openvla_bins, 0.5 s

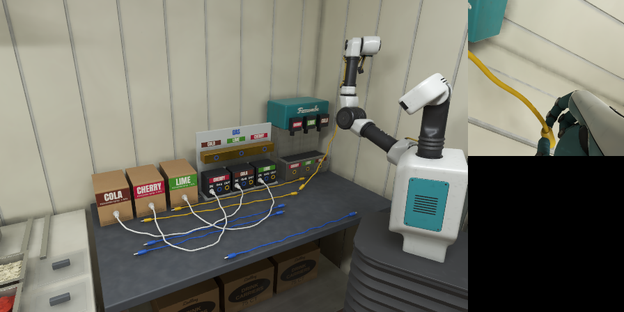R 640 -493 1448, 74 -5 67, -64 -37 67, 4, tips 19 33 106, 20 58 108, 7 46 63, -10 43 55, -22 42 51. Base. Camera 753, 0 -94 -35

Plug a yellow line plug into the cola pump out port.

151 105 64 147 98 129 0 128 124 131 128 131 130 128 128 128 128 128 128 128 128 128 128 128 128
